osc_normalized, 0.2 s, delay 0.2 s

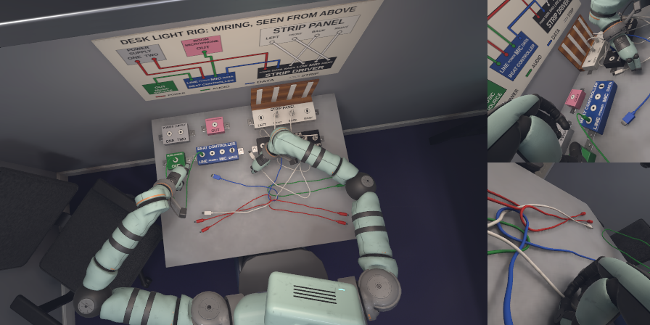R 525 19 -3, 0 0 -100, -43 90 0, 0, tips 15 32 91, 16 44 91, 5 37 56. L 501 276 173, 0 0 -100, -88 47 0, 11, tips 14 -23 91, 14 -57 91, 5 -36 62. Base. Camera 358 86 1150, 17 -1 -99, -15 -99 -2

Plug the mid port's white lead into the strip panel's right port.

[-0.032, 0.014, 0.047, -0.001, 0.001, 0.007, 1.00, 0.000, 0.000, 0.000, 0.000, 0.000, 0.000, 0.000, 0.000, -0.007, 0.000, 0.000, 0.000, 0.000, 0.000, 0.000, 0.73, 0.000, 0.000, 0.000, 0.000, 0.000, 0.000, 0.000, 0.000, 0.000, 0.000, 0.000, 0.000]
